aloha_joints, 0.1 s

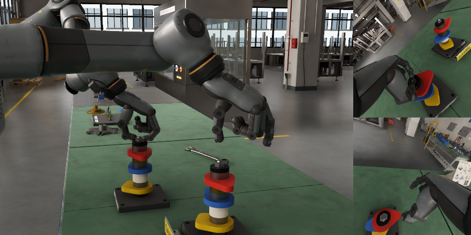R joints 52 102 -47 109 77 -63 75, 599 -453 239, 13 23 -97, 77 -64 -4, 48, tips 17 2 123, 27 90 125, 6 43 75, -13 40 67. L joints 125 34 -108 120 70 -55 108, 477 -129 162, 1 -1 -100, -97 24 -1, 5, tips 16 -30 107, 25 -59 108, 6 -44 72, -13 -41 63. Torso joints 627. Base. Camera 274 -1059 415, 30 93 -20, 95 -31 0
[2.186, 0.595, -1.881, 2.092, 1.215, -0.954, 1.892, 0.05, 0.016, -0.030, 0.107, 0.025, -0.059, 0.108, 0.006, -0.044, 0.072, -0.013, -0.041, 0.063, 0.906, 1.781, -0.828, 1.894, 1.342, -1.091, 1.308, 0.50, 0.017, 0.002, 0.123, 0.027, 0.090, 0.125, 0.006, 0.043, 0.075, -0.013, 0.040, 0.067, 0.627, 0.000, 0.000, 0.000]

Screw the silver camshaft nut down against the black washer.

[2.136, 0.709, -1.924, 2.102, 1.149, -0.629, 1.438, 0.00, 0.020, -0.052, 0.096, 0.023, -0.040, 0.096, 0.006, -0.044, 0.069, -0.013, -0.041, 0.060, 0.903, 1.781, -0.830, 1.895, 1.340, -1.088, 1.310, 0.50, 0.017, 0.003, 0.123, 0.028, 0.090, 0.125, 0.006, 0.043, 0.075, -0.013, 0.040, 0.067, 0.629, 0.000, 0.000, 0.000]
